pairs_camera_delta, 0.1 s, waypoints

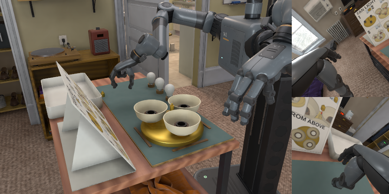R -106 -53 1121, -5 91 41, -99 -11 13, 53, tips 16 12 123, 27 81 124, 6 81 125, -13 40 66. L 225 18 528, 4 91 42, 88 -23 42, 96, tips 17 13 122, 29 -106 123, 6 -107 125, -18 -107 121. Camera 518, -3 -91 -41

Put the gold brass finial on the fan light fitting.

R: position x=-29 y=-4 z=+32 rotation rx=+1.0 ry=+16.0 rz=+7.6 thumb thumb_x=-1 thumb_y=-2 thumb_z=+0 index index_x=+0 index_y=+0 index_z=+0 middle middle_x=+0 middle_y=+1 middle_z=+0 ring ring_x=+0 ring_y=+0 ring_z=+0 | L: position x=+0 y=+0 z=+0 rotation rx=-0.2 ry=+0.0 rz=-0.1
